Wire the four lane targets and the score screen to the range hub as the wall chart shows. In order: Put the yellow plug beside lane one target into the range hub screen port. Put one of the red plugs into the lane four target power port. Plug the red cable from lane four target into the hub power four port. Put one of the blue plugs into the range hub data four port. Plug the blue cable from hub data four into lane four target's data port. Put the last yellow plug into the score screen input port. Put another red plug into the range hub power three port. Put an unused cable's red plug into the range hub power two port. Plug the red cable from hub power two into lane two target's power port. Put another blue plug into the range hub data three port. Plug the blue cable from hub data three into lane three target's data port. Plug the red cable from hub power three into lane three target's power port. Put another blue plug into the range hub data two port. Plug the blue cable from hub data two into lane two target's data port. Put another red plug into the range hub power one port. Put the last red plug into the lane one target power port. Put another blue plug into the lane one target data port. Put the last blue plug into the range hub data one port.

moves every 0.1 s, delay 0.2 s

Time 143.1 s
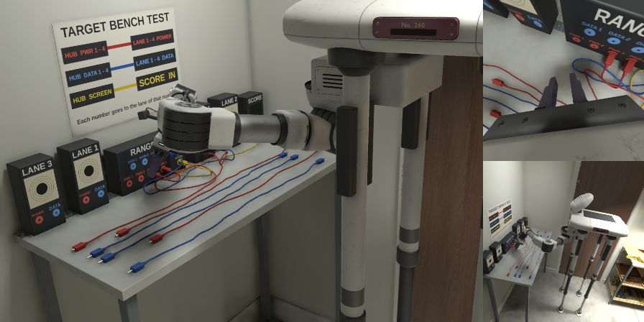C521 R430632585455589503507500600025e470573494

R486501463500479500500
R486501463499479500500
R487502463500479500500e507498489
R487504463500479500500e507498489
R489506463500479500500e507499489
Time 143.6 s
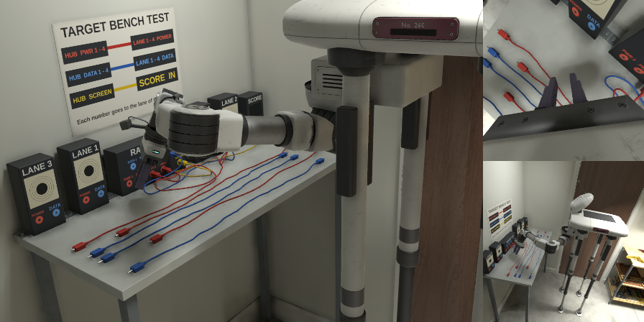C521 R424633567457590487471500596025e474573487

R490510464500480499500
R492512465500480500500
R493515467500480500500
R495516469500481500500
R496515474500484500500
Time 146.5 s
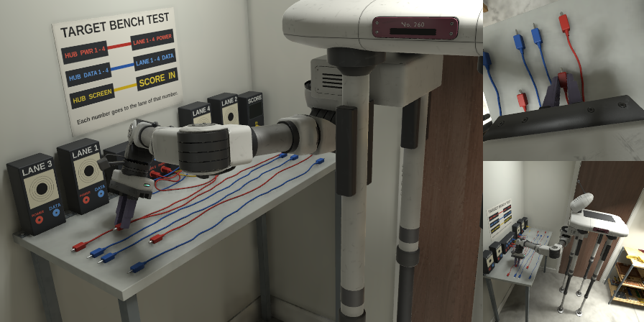C521 R418645539470590468427500568015e479579479

R502471525500520500500e502486502
R506477528500520500500e499489506
R509484532500521500500e498493505
R511491535500521500500e495497508
R513496538500521500500e493500510
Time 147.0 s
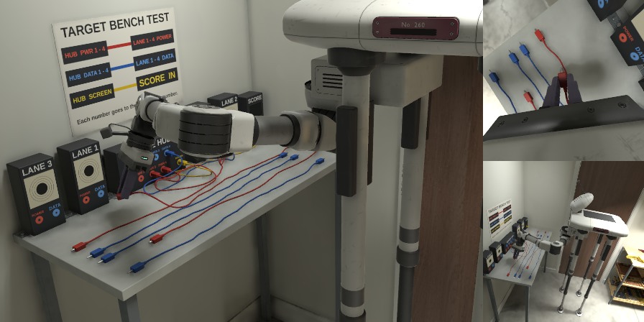C521 R419630551461590480454500589015e480571480

R515499539500520500500e491502513
R517500541500521500500e490503515
R516500541500520500500e490502515
R516500541500521500500e490502516
R512500540500521500500e490503517
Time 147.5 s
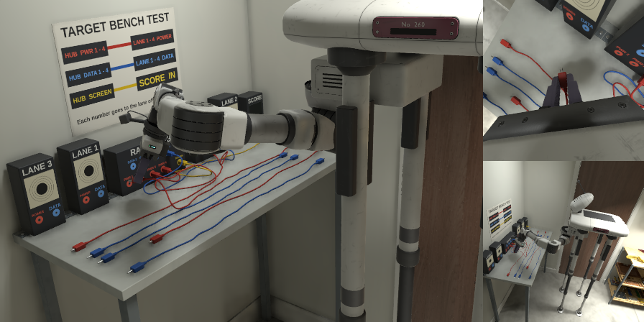C521 R426629570456590494489501599015e476570485

R508500540500521499500e489505518
R501501540500520499500e488507520
R496503539501520500500e489507520
R491508534501520500500
R489512528500520500500
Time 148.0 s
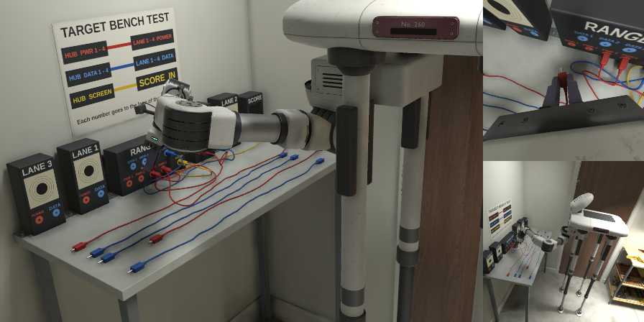C521 R429629591458590510524501597015e470572494

R491519519500520500500
R496524512500519501500
R499526505501516500500
R501522501501512500500e501515494
R501517499500509500500e502507493
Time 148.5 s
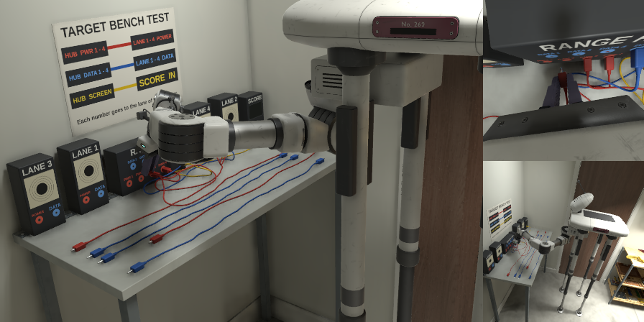C521 R425637601463590524555501583015e467580499

R502511499500506500500
R501506499
hold
hold
hold
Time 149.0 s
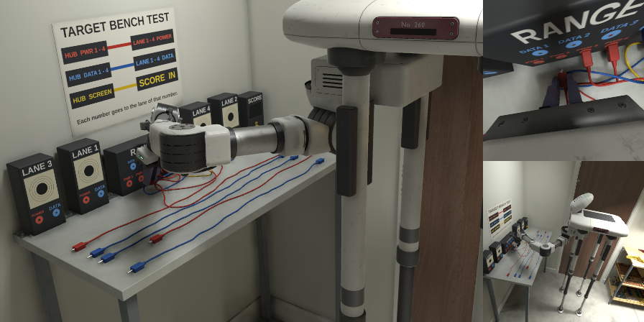C521 R425644601466590528564500577015e467584497

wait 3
R497500506
R494500511500500501500
R493500512
R493500509
R493499507
R493499507501500501500
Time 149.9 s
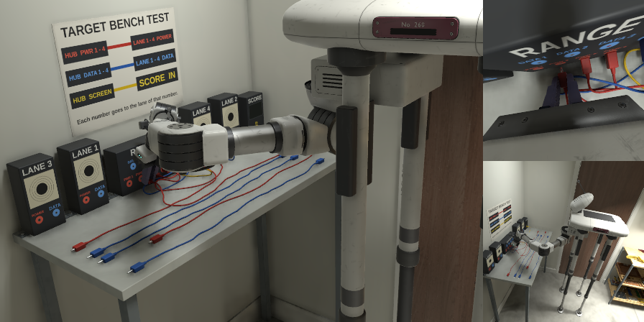C521 R423644604466590528564501577015e466585500

R491500508
R491500508
R491500507
R494500505
R494500505502500502500
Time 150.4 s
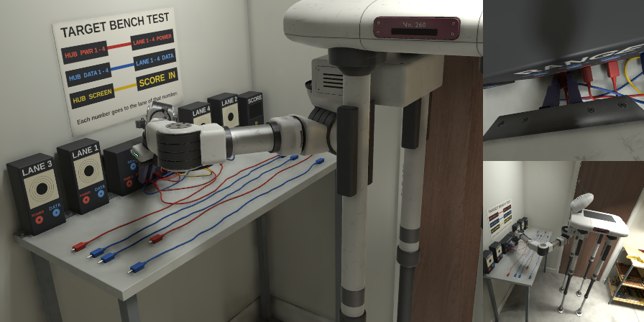C521 R421644607466590528564501577015e464585503

hold
hold
R498500502
R500500500501500501500
R501500499
hold
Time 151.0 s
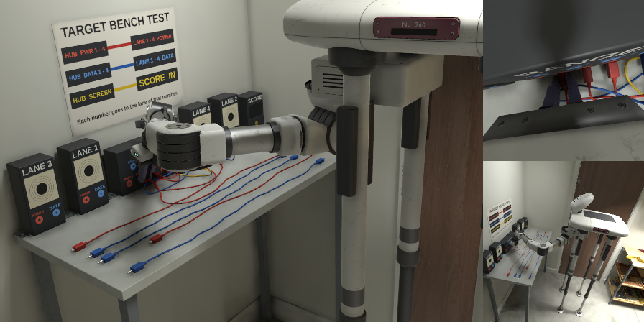C521 R421644607466590528564501577015e464586503

hold
R500500500500500500510
hold
R500500501
hold
